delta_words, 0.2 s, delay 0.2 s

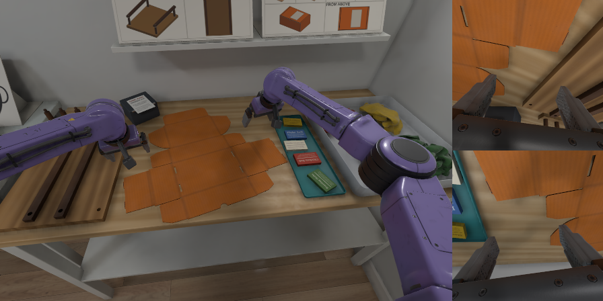R 117 483 631, -15 91 40, -93 0 -36, 94. L -302 484 466, -15 91 39, -93 1 -37, 94. Base. Head -7 46. Camera 1398, 0 72 70, 100 0 0

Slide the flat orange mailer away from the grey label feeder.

R right 2 down 68 away 1 tipaway 0 close 85 L right 1 down 68 away 2 tipaway 0 close 83 B500500500 E499500
